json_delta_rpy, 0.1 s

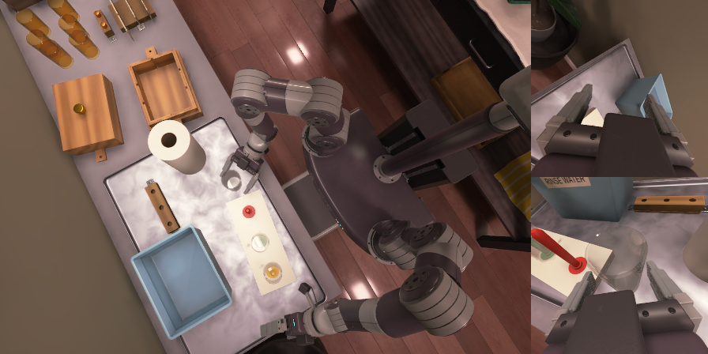R 369 -229 57, 76 35 -55, 40 -91 -2, 94. L 476 234 204, 77 -1 -63, 49 -61 62, 94. Base. Camera 358 -48 1123, -8 -13 -99, -86 51 1

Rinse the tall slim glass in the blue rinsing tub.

{"right": {"position": {"x": 0.0, "y": 0.3, "z": 0.3}, "grip": 0.57}}
